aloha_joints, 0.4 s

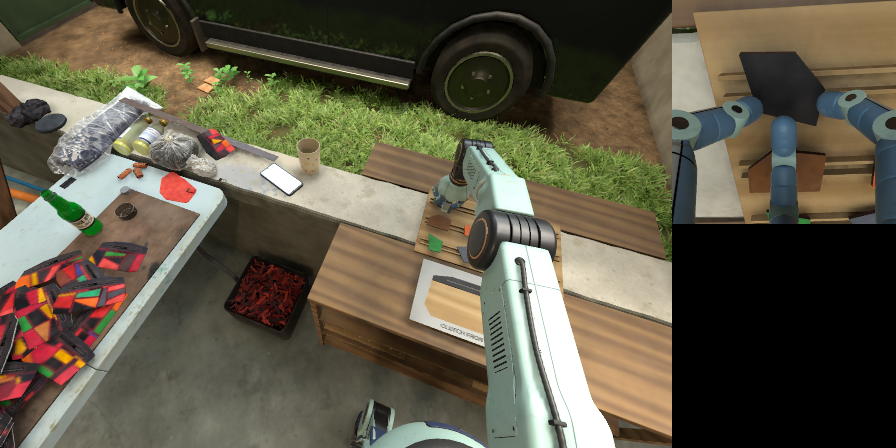R joints -12 83 27 -2 61 132, 693 148 31, 7 0 -100, -48 -88 -4, 28, tips 0 -26 147, 29 19 148, 5 -3 136. Torso joints 307. Base. Camera 33 239 808, 49 22 -84, 42 -91 0
[-0.209, 1.443, 0.470, -0.038, 1.067, 2.299, 0.20, 0.000, -0.026, 0.147, 0.029, 0.019, 0.148, 0.005, -0.003, 0.136, 0.307, 0.000, 0.000, 0.000]

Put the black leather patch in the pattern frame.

[-0.207, 1.313, 0.686, -0.033, 0.979, 2.204, 0.09, 0.000, -0.021, 0.145, 0.027, 0.016, 0.147, 0.005, -0.002, 0.135, 0.307, 0.000, 0.000, 0.000]
